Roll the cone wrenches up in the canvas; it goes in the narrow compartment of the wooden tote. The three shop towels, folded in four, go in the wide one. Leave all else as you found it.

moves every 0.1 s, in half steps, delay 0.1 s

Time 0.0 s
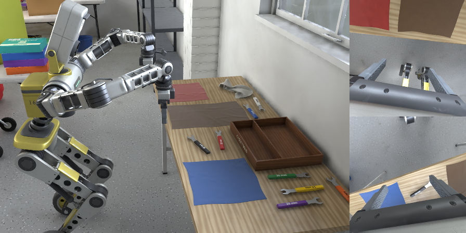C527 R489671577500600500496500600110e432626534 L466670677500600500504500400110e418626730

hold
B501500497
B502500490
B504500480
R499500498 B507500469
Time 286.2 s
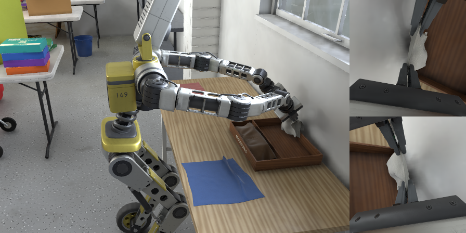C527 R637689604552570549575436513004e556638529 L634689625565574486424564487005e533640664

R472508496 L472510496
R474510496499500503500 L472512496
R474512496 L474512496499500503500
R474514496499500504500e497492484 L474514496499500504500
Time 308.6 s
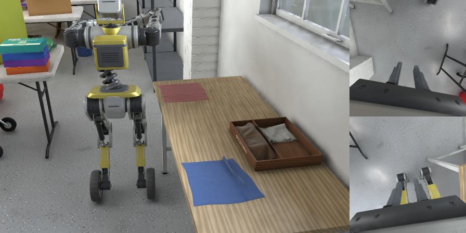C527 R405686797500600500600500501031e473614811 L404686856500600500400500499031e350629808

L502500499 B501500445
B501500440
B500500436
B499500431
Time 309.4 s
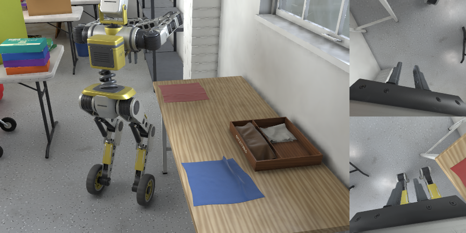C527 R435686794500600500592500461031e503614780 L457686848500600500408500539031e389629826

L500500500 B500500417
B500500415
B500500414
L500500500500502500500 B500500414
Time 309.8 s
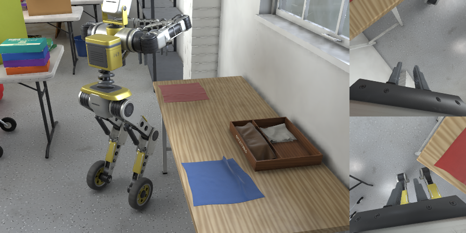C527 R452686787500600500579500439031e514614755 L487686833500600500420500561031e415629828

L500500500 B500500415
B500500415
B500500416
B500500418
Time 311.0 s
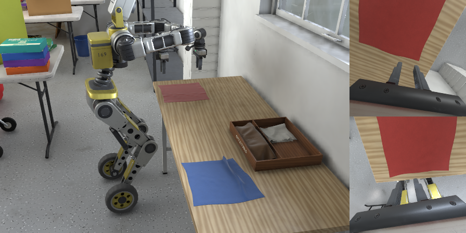C527 R482686749500600500525500403031e512614685 L539686763500600500475500597031e479629804

B500500458
B500500464
B500500471
B500500477
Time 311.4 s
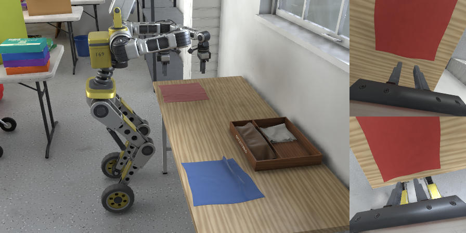C527 R484686741500600500514500401031e507614675 L542686749500600500486500599031e488629796

B500500484
R501500502500498500500 L501500502498498501500 B500500491
hold
hold
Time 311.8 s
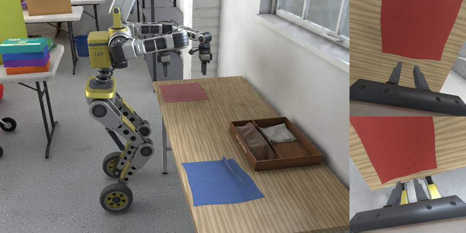C527 R485686739500600500511500401031e506614672 L543686745500600500489500599031e490630794

hold
hold
R498526501500498500500 L499524504500498500500
R499550503 L497550509
R499562504500496500500 L497564511500496500500
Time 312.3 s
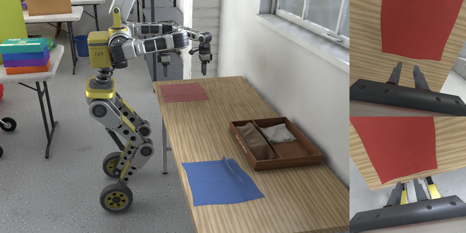C527 R485690739500600500512500401031e506617673 L543690746500600500488500599031e490632795

R499560504500496500503 L497560509500496500503
R499560503500496500500 L497560509500496500500
R499558503500496500500 L497560511
R499556503 L497558511502496499500
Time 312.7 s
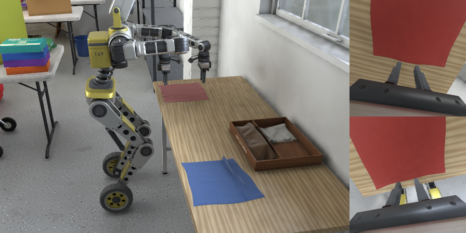C527 R485703740500600500515500401034e507625676 L542703748500600500485500599034e489639796

R499552503500498500500 L499552509
R498542501 L499540504
R500530500 L498530501
R500520500 L500520500e499506496
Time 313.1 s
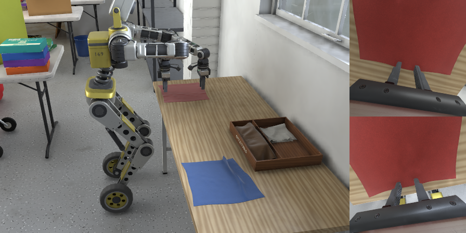C527 R484713740500600500516500401034e507630678 L542713750500600500484500599034e488644795

R500514500 L500514500e499500498
R500510500 L500508500
R500508500 L499508498
R500506500
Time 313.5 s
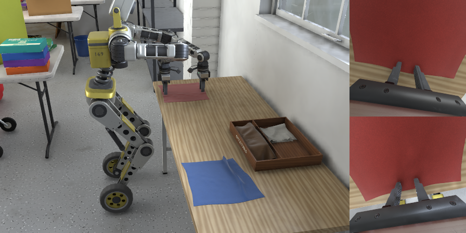C527 R484716740500600500516500401034e506632678 L542716750500600500484500599034e488644795

hold
hold
R500504500500500500494 L500504500498500501494
hold
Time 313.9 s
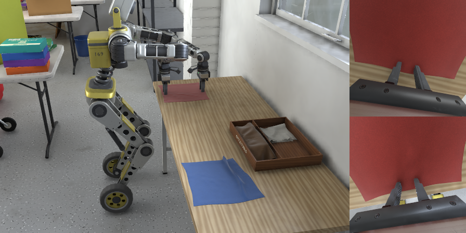C527 R484716740500600500516500401028e506632678 L542716750500600500484500599028e488644795

hold
hold
R500504500500500500495 L500504500500500500496
hold
hold
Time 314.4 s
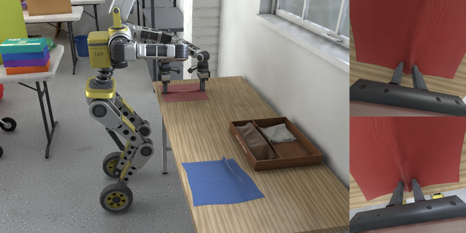C527 R484716740500600500516500401023e506632678 L542716750500600500484500599024e488645795

hold
R500504500500500500495 L498504501500500500494
hold
hold
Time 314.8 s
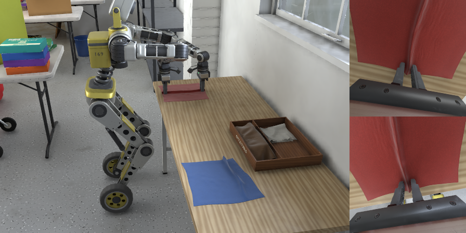C527 R484716740500600500516500401018e506632678 L542716750501600500484500599019e488644795

hold
R499504498500500500495 L500504500501500502496
hold
hold
hold
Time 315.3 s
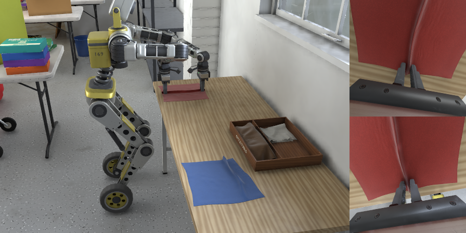C527 R484716740500600500516500401013e506632678 L542716750500600500484500599015e488644795

R500504500500500500496 L501504502500500500495
hold
hold
hold
R499504498500500500497 L498504501500500500497
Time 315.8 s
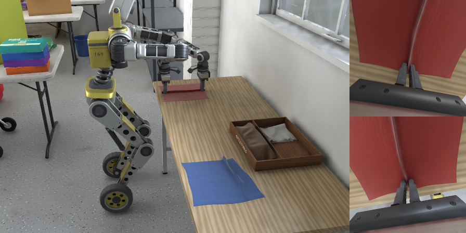C527 R484716740500600500516500401009e506632678 L542716750500600500484500599009e488644795

hold
R499504498498500501505 L500504500500500500505
hold
R500504500500500500495 L500504500501500502495
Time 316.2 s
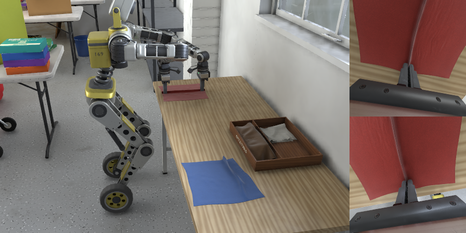C527 R484716740500600500516500401006e506632678 L542716750501600500484500599006e488644795

hold
hold
hold
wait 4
R500488500 L499488503
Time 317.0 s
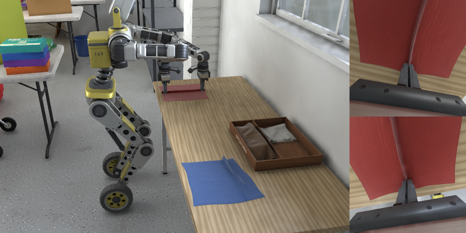C527 R484716740500600500516500401002e506632678 L542716750500600500484500599003e488645794

R501470502 L499470504
R499460504 L499458504
R499458503e500468500 L499458504e501488510
R499458503 L499458504e502474512
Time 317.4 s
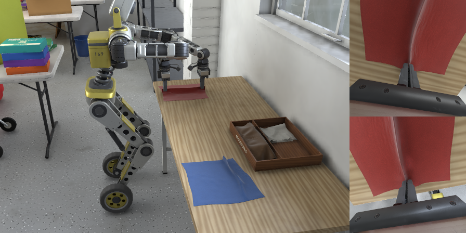C527 R484710741500600500516500401002e507627677 L542709750500600500484500599003e488642797

R500456506501500502500 L500458506
R499454509503500501500 L499454509504500501500
R497452511504500501500 L497452511507500502500
R496450516509500501500 L496448516509500501500
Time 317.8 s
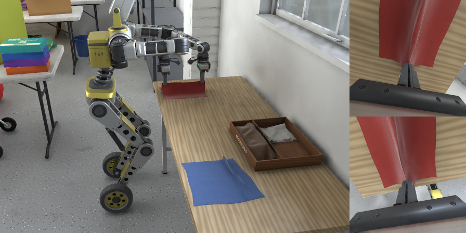C527 R484700742500600502516502401002e506621676 L542700752500600502484498599003e489635799

R497448518511500503500 L498446520509500501500
R498446520511500503500 L498446520511500503500
R496448522511500503500 L496448520513500502500
R496456528515500502500 L494456527516500504500
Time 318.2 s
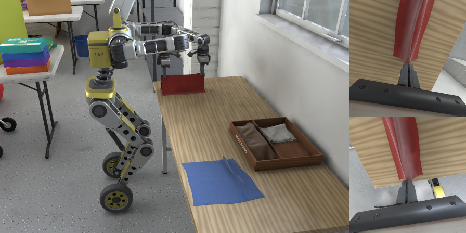C527 R483688746498600509516509402002e506617674 L541688756498600509484491598003e489629800

R494464535520500502500 L494464535518500503500
R493476544522500504500 L495476544522500504500
R492486549525500505500 L492486549525500505500
R491492553526500504500 L491492553526500504500e500482500
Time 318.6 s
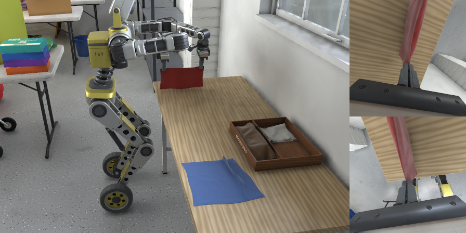C527 R482682754496597523516524404002e506618674 L539682764496597523484477596003e489625800

R491494551525500505500 L491494551525500505500
R494496533516500504500 L494496533516500504500
hold
L500500500502500499500
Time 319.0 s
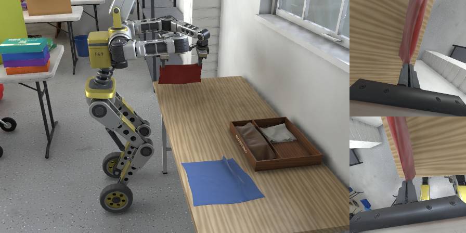C527 R481680763494593536515537408002e507621674 L538680772493593537485463592003e488623801

hold
hold
hold
hold
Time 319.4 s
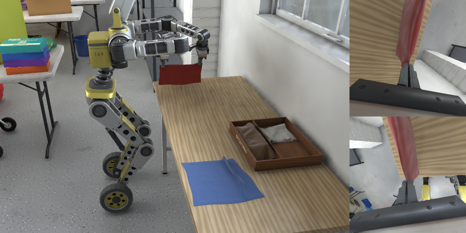C527 R481680763494593537515537408002e507621674 L538680772494593537485463591003e488623801

hold
hold
hold
hold
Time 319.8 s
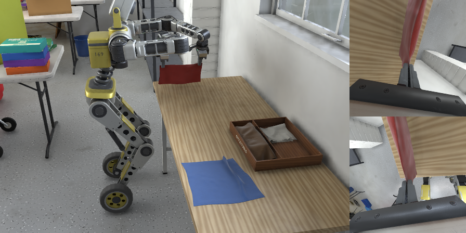C527 R481680763494593537515537408002e507621674 L538680772494593537485463592003e488623801

hold
hold
hold
hold
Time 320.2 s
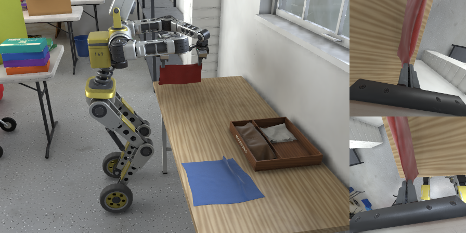C527 R481680763494593537515537408002e507621674 L538680772494593537485463592003e488623801

hold
hold
hold
hold
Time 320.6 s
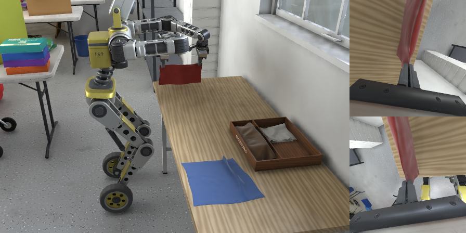C527 R481680763494593536515537408002e507621674 L538680772494593537485463592003e488623801

hold
hold
hold
hold
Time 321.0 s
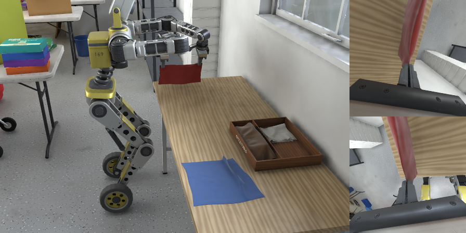C527 R481680763494593536515537408002e507621674 L538680772494593537485463592003e488623801

hold
hold
hold
hold
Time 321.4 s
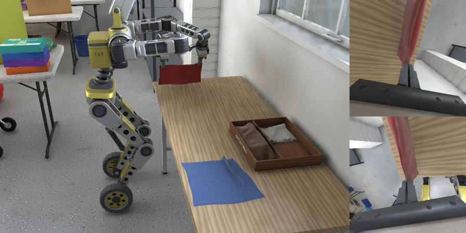C527 R481680763494593536515537408002e507621674 L538680772494593537485463592003e488623801

hold
R497502518503500501500 L497504518502500499500
R494506533504500501500 L494506533504500501500
R492508542504500501500 L492508542
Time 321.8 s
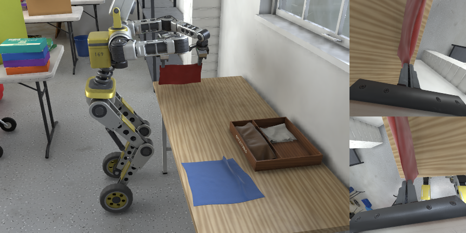C527 R480681765493592537515538409002e506622677 L538681774494592538485462591003e488623803

R493508540506500500500 L493508540504500501500
R495514531506500500500e497508524 L495514531506500500500
R498522520506500500500e499512511 L496522520509500501500
R499528503509500501500e501518496 L501528502509500501500
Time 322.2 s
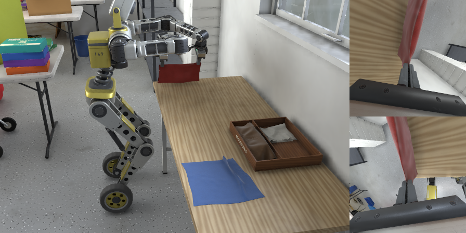C527 R479683772493591541515541410002e506624682 L536683782493591541485459590003e486624807

R502530487509500501500e504524478 L503530489507500502500
R503530476507500502500e505520469 L504530478507500502500
R504528474504500501500e505520467 L504528474e506510479
R506528471e503516468 L506526471
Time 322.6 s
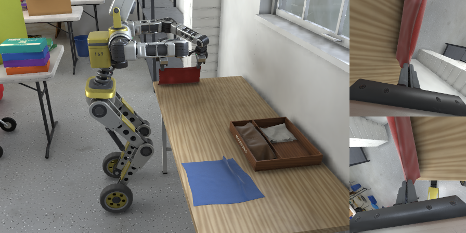C527 R479690770492589546515546413002e507629676 L537690779492589546485454587003e488628801

R505528469 L507526469502500499500
R505528469 L505530469
R506528471 L506530471
R504530472 L506530471
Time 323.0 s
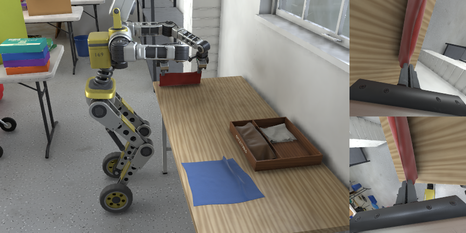C527 R481696763492588546515547413002e507632670 L538696773492588546485453587003e490632793

R504530472 L504530472
R504528472 L504528472
R506528471 L506528471
R506530471 L506528471
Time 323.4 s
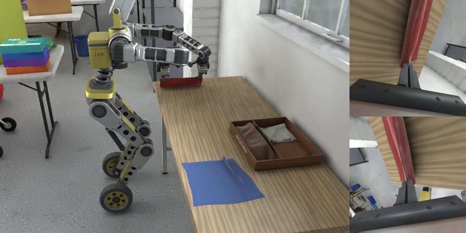C527 R481702757492588546515547413002e506635664 L539702767492588546485453587003e491636786

R506528471 L506528471
R505528469 L506528471
R505528469 L505528469
R505524469e493508471 L505524467
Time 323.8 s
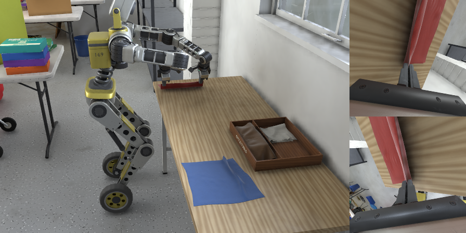C527 R483708751492588546515547413002e505639658 L540708760492588546485453587003e490641777

R505522467e494502466 L506522465
R506516465e493500463 L508518464
R506514465e492500467 L506514465
R504508478e495498478 L504506478
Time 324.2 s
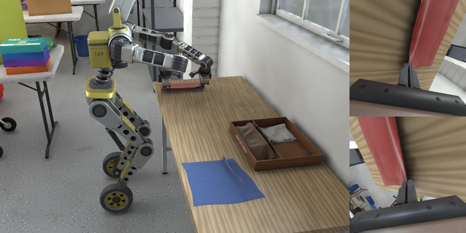C527 R484713743492588546515547413002e503639651 L541713753492588546485453587003e488644764

hold
hold
hold
hold
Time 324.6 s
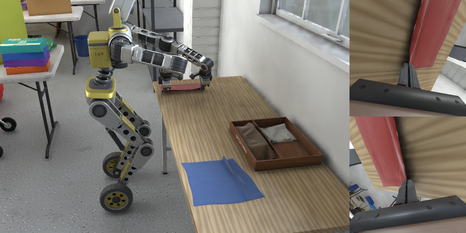C527 R484713741492589546515547413002e503639650 L541713751492588546485453587003e487645763

R500498500500500500510 L502498499500500500510
R501496497 L502496499498500501500
R501496497 L499496498
R499496498498500501506 L500496500497500499506
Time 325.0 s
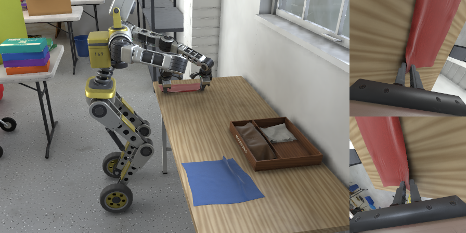C527 R484713741493589546515546413012e503639650 L542713751492589546485454587013e487644763

R500496500 L499496498
R500494500497500499500 L499496498
R501490496496500499500 L501492496496500499500
R500484494491500499504 L502484493491500499504
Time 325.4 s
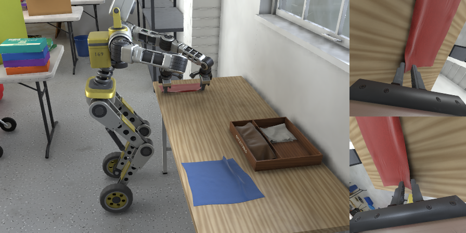C527 R484711741493590544515544412018e504637651 L542711750493590544485456588019e488643765

R502482493489500497500 L501480496489498499500
R502480493487498498500 L499480498487498498500
R503476495487494498500 L497478505484496496500
R502474499484492496505 L496474514484492496505
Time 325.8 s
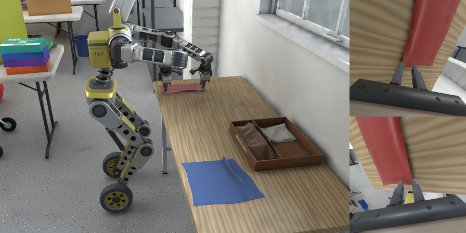C527 R485707739494593535517536408022e505632654 L542707750494593535483464592023e490639775

R503472501482490495500 L494470521482488495500
R503470501482488495503 L493470523482488495503
R503468501482486495500 L492470528480488496500
R501472502482488497500e504462539 L491472524482488497500e493482565
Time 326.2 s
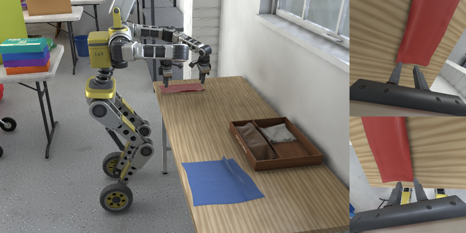C527 R485700739494597522526523406030e506625661 L540701755495598522474478594031e490636791

R501482502487492498500 L495480516489492499500
hold
hold
hold
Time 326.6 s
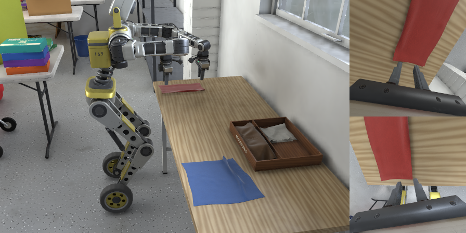C527 R485698740495599516530517406030e506621665 L540698757495598517471483594031e489634796

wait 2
L500502500
hold
L500502500
hold
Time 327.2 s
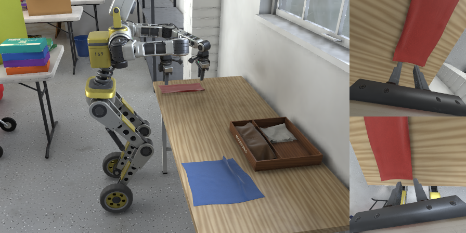C527 R485698740495599516530517406030e506621665 L539698757495598517471482594031e489634796

hold
hold
R510498499501486496504 L487498512493484498504
R520498496499472490508 L477496526489470497508
R524496495498468486500 L471496536487466498500
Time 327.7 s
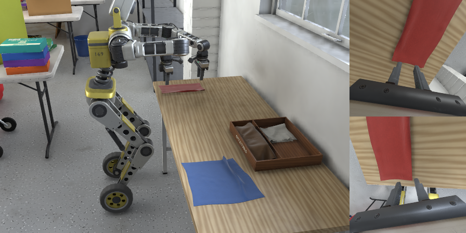C527 R487698739497599516539516410038e506621664 L537698760494599512460487591039e488635802

R522496495498466486504 L471496534487466500504
R522496495498466488500 L471496534487464500500
R524498495496466489504 L472496532487464500503
R524498495496468489500 L470498532488466502500e469502556
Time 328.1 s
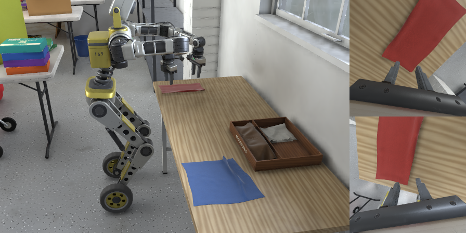C527 R492697738502599514562510422046e506619664 L531697767494600501438495578046e482636815

R522498497496468489503 L471498530488466502504e470498551
R523498501497466490500 L472500525489466504500
R522500504500466494504 L472502519489466504504
R521504506503466495500 L473504515490466501500
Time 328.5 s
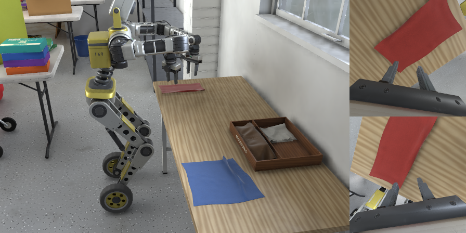C527 R497697738506599513580504440053e506618664 L525697772493599491420500560054e475637826

R521506508503466495503 L474506510490464501503
R524508509505464496500 L474508504490464501500
R523510512508464498504 L474510498490466501504
R523512514510466499500e500510494 L474512496490466501500
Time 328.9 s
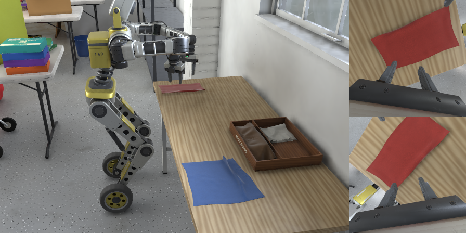C527 R502699740504598518593503463060e506620663 L519699773496598482407504537061e469639833

R522512516510466499503e501512496 L474514496490464503503
R524512516510464497500 L475512493490464503500
R524514516510464497503 L477512493490466503503
R522514516510464497500 L475512493490466503500
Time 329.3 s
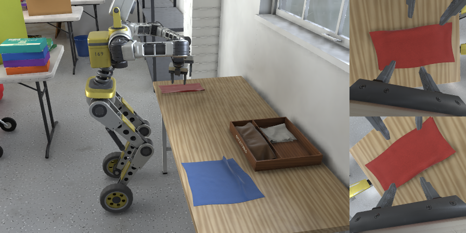C527 R507701744500597526599504488066e506624662 L514701772500597474401504512067e463641837

R522512516511466496504 L475512493489466504504
R524512516513466496500 L475512493489466504500
R521512514511468495500 L477512494489468504500
R513506509507480496500 L484508496493480504500
